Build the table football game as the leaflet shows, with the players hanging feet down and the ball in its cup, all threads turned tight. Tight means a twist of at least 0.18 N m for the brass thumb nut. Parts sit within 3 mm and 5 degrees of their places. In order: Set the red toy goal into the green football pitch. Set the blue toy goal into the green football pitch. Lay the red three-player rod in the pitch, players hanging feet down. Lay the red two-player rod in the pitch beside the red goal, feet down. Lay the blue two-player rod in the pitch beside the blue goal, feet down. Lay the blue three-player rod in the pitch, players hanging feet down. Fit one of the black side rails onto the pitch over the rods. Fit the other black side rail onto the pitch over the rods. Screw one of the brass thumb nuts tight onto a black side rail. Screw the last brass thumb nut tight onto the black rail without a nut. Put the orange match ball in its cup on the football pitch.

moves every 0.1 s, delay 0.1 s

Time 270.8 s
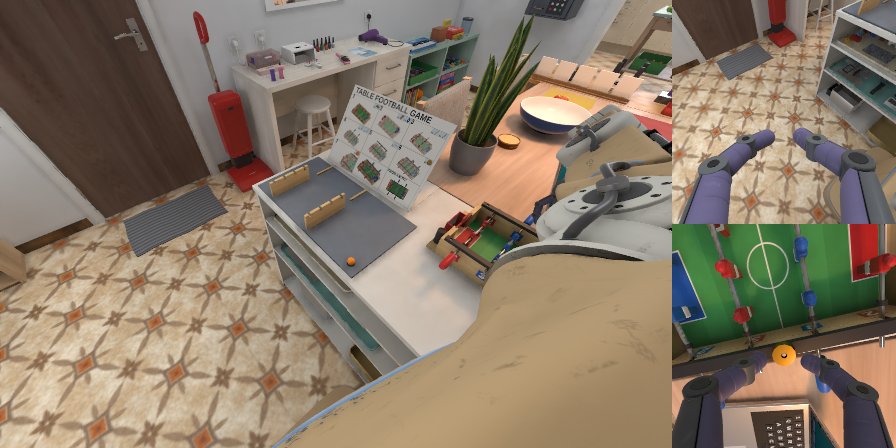C549 R640638368500600500465500594033t500475646i500524647e595557330 L362613241493564576600500509017t500517646i500483646e395579144 E460548

R500499499500532500500
R500498499500513500500
R500498499
hold
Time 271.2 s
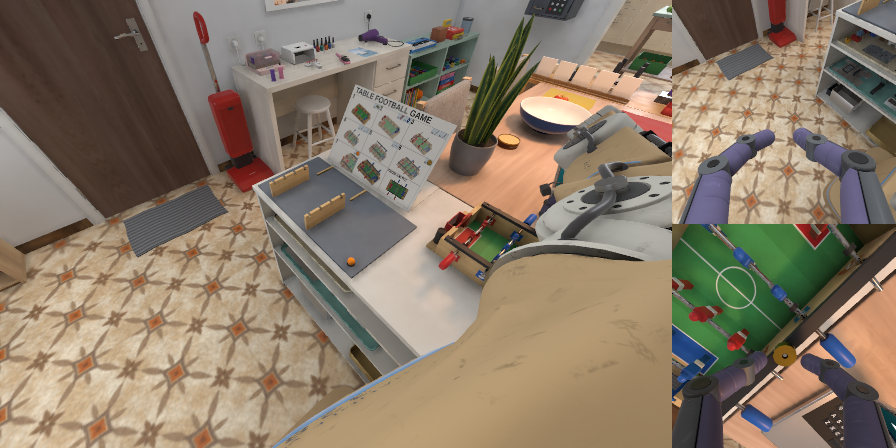C549 R640638368500600499513501599033t500475646i500524647e595558331 L362613241493564576600500509017t500517646i500483646e395579144 E460548

hold
hold
Re504493499
hold
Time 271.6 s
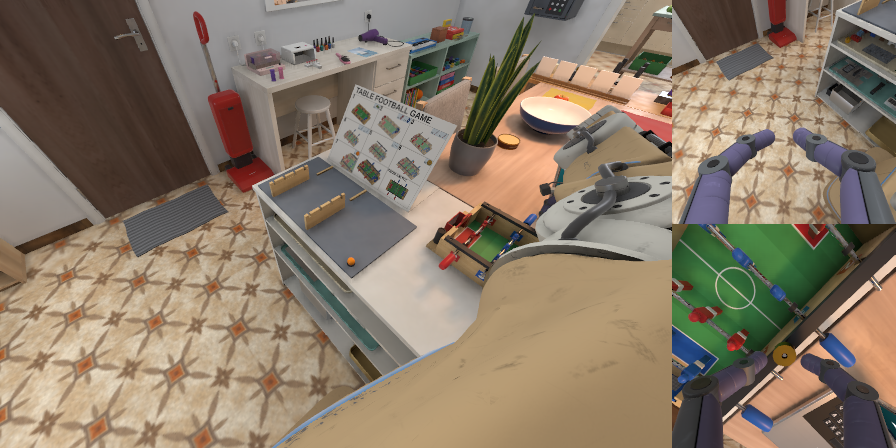C549 R640638368500600500513501599033t500475646i500524647e595558331 L362613241493564576600500509017t500517646i500483646e395579144 E460548

R500497498e506489498
R499492497501500499500e506486498
R496488495e506485498
R489488489500500501500e520473485
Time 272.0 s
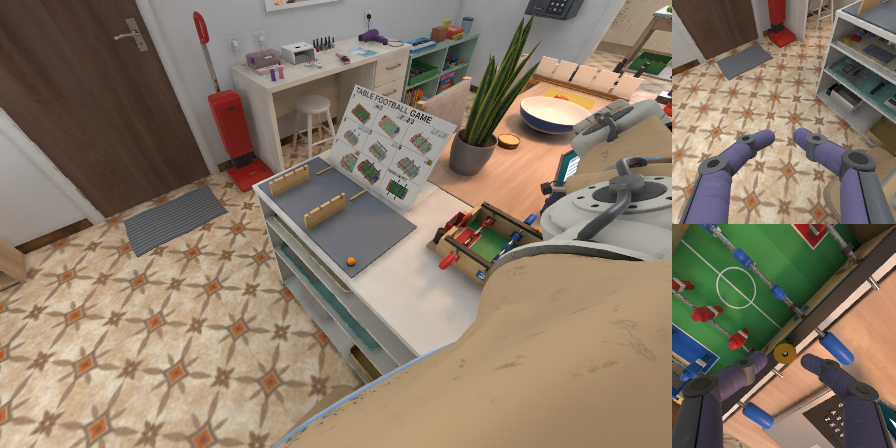C549 R640636368501600501513499599033t500475646i500524647e597553330 L362613241493564576600500509017t500517646i500483646e395579144 E460548

R483488484499500501500
R483488484
R486491488500499500500
R491495493
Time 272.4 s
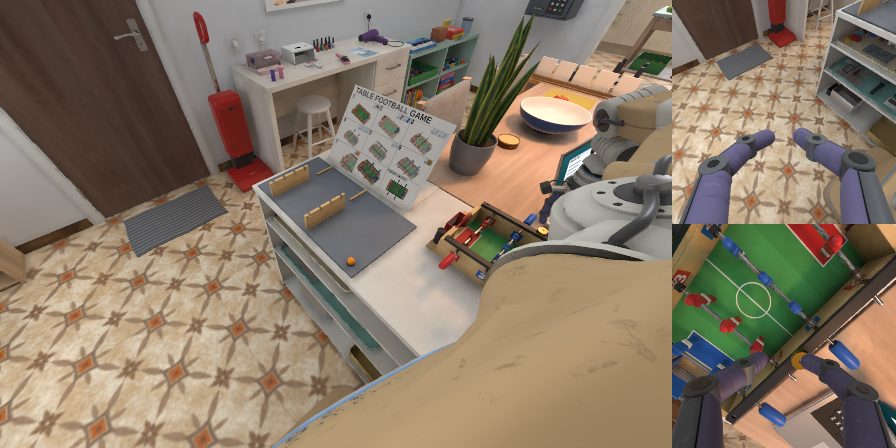C548 R634632363500600500513500599033t500475646i500524647e607542321 L362613241493564576600500509017t500517646i500483646e395579144 E460548

R496498497500500500500
hold
hold
hold
B501501494
